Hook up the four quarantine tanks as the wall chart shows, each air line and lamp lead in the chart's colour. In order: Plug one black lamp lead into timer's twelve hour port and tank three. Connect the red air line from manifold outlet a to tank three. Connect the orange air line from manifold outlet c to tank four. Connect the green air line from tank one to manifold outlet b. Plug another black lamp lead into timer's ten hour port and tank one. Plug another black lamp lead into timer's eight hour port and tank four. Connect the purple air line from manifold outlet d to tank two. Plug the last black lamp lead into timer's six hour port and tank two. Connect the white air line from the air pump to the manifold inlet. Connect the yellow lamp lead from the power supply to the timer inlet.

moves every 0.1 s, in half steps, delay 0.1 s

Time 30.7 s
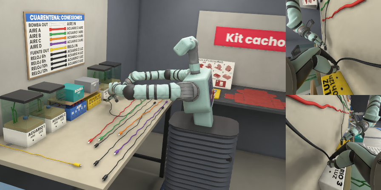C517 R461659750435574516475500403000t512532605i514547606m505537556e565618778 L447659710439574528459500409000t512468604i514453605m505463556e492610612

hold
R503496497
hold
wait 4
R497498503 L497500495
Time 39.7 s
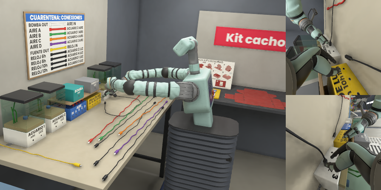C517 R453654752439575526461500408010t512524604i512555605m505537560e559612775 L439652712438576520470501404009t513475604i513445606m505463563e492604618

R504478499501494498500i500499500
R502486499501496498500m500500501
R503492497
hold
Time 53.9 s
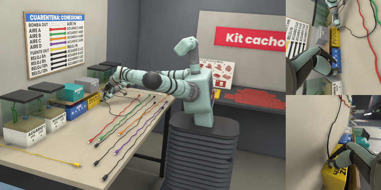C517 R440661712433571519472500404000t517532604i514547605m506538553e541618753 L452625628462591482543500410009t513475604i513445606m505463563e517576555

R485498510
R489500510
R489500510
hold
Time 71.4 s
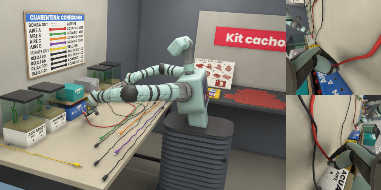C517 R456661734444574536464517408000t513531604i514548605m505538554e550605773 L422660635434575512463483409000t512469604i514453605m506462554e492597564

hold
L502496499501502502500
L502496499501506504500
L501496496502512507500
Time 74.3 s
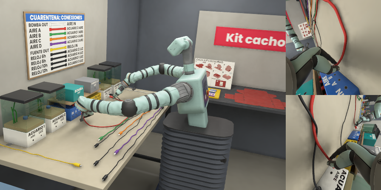C517 R456660734444574536464517408000t513531604i514548605m505538554e550605773 L419661630443565550425483436000t512469604i513453606m506462554e492617567

L501496498498506499500e493512519
hold
hold
hold
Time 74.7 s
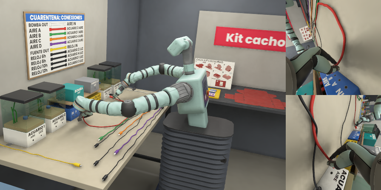C517 R456661734444574536464517408000t513531604i514548605m505538554e550606774 L419661630445565552422483439000t512469604i513453606m506462554e491619568

L504496501
hold
hold
R498502506
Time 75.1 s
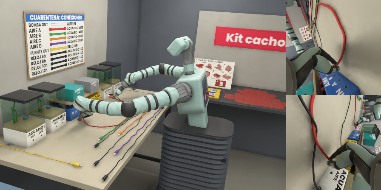C517 R456660734444574536464517408000t513531604i514548605m505538554e550605774 L419661630444565552423482439000t512469604i513453606m506462554e491619568

R494506513
R493508517
R493506517
R497502510
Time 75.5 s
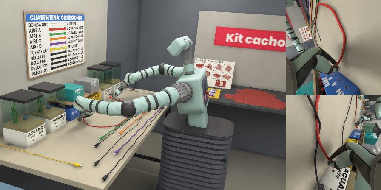C517 R455662737444574536464517408000t513531604i514548605m505538554e550607773 L419661630444565552423483439000t512469604i513453606m506462554e491619568

hold
R502498501
hold
hold
hold
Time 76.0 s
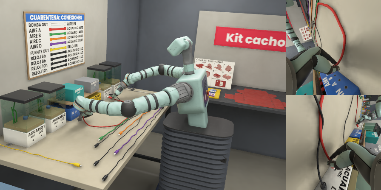C517 R454663738444574536464517408000t513531604i514548605m505538554e550607773 L419661630444565552423483439000t512469604i513453606m506462554e491619568

hold
R499496498
R493494496
R492494498
R496496501
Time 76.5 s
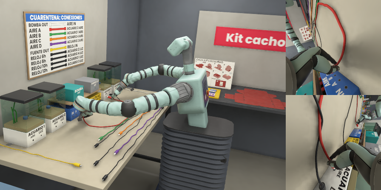C517 R453663737444574536464517408000t513531604i514548605m505538554e549607772 L419661630444565552423483439000t512469604i513453606m506462554e491619568

R496496501
R496494501
R496492499498504493500
R496490499497506489500t500507498i501493498m500500501
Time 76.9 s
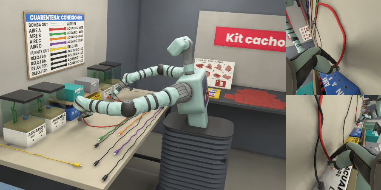C517 R451662737446576536464517408000t513531604i514548605m505538554e547607771 L419661630444565552423482439000t512469604i513453606m506462554e491619568

R496490499497508487500t500508497i501492497m501500500
R496490499495508486500t500510497i501490497m500500499
R496490499495508486500t500511496i501489496
R496490499497508487500t500512496i501488495
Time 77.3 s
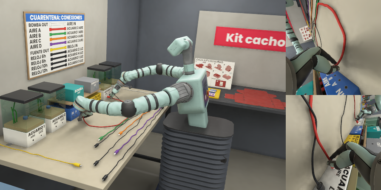C517 R451661737456582536460519410000t513531604i514547605m505538554e544605768 L419661630444565552423482439000t512469604i513453606m506462554e491619568

R496492501t501514495i502487494
R495494503499502498500i502487495
hold
R497498503
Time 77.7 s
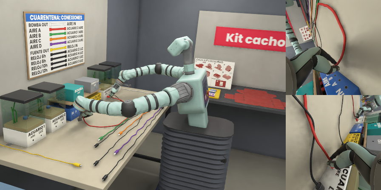C517 R450660737460584536459519411000t513531604i513547605m505537553e543604767 L419661630444565552423483439000t512469604i513453606m506462554e491619568

hold
hold
R499496502
R497496503t501515495i502486494
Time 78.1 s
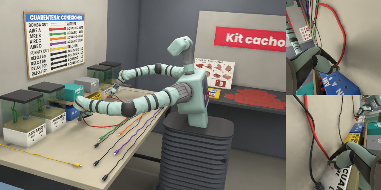C517 R450660737460584536459519411000t513531604i513547605m505537553e542605767 L419661630444565552423483439000t512469604i513453606m506462554e491619568

R492496506
R490496506
R488498507
R485498508
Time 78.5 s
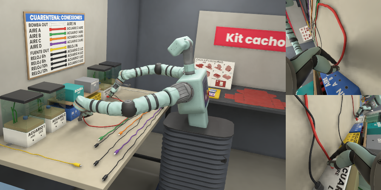C517 R449660737460584536459519411000t513532604i513547605m505537553e542605766 L419660630444565552423482439000t512469604i513453606m506462554e491619569

R485498510
R482500512
R480502513
R479504515
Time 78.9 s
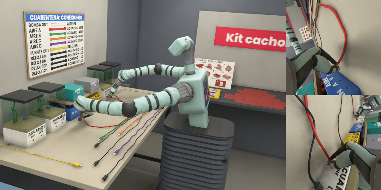C517 R449660737461585536460519411000t514531604i513547605m505537553e541606765 L419660629444565552423482439000t512469604i513453606m506462554e491619569

R479506515
R479504515
R481500518
R499502504500500500500
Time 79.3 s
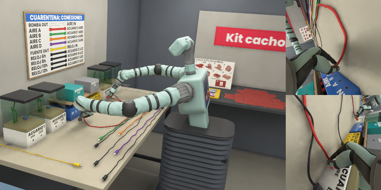C517 R448661737461585536460519410000t516531605i514546605m505537553e540606764 L419660629444565552423482439000t512469604i513453606m506462554e491619569

hold
R495502505
hold
hold
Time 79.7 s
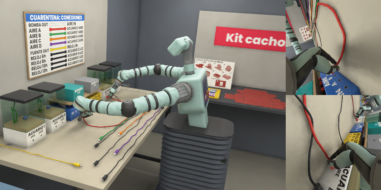C517 R448661737461585535460519410000t516531605i514546605m505537553e541606765 L419661630444565552423482439000t512469604i513453606m506462554e491619569

hold
hold
R494498507
R494498507501502504500
R494496509
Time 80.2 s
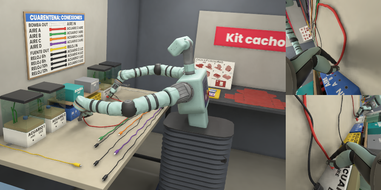C517 R448661737460585536460519410000t516531605i514546605m505537553e541606765 L419661630444565552423482439000t512469604i513453606m506462554e491619569

R491496510
R491496512
R491498512
hold
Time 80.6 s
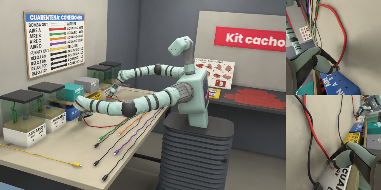C517 R448661737460585536460519410000t516531605i514547605m505537553e541606765 L419661629444565552423482439000t512469604i513453606m506462554e491619569

R489500511
hold
Rt498515494
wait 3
R491498512
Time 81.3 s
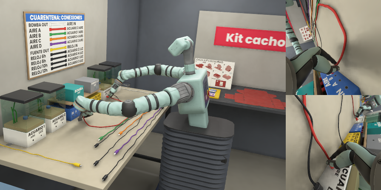C517 R448661737460585536460519410000t516531604i514547605m505537553e541606765 L419661629444565552423482439000t512469604i513453606m506462554e491619569

R490496514
hold
hold
R490498514
hold
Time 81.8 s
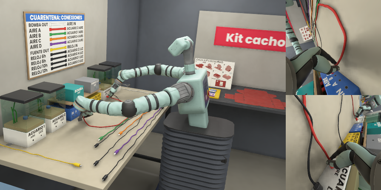C517 R448660737460585536460519410000t516531604i514547605m505537553e541606765 L419661629444565552423482439000t512469604i513453606m506462554e491619569

hold
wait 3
R493498512501500504500t498511496i502490496m500500501
R495496511500500506500t497501499i500499499m500500503
R497494512498500508500t497494500i499506500m500500505
